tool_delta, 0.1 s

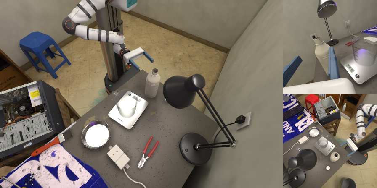R 10 556 533, 60 0 -80, -80 0 -60, 96. Camera 1515, 4 84 53, 100 -5 0

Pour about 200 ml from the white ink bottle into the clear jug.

R482499500500500500500
